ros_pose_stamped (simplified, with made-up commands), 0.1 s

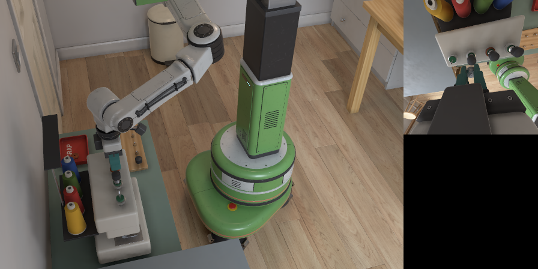R 616 454 1064, -1 -1 -100, -8 -100 1, 17. Base. Camera 709 1486 2128, -24 -69 -69, -94 33 0
pose: {position: {x: 0.6156, y: 0.4544, z: 1.0640}, orientation: {x: 0.999, y: -0.042, z: -0.002, w: 0.004}}
gripper: {position: 0.0170}
base: {forward: 0.0000, left: 0.0000, turn_left: 0.000}

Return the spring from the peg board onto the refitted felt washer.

pose: {position: {x: 0.6226, y: 0.4987, z: 1.0616}, orientation: {x: 0.999, y: -0.042, z: -0.002, w: 0.000}}
gripper: {position: 0.0111}
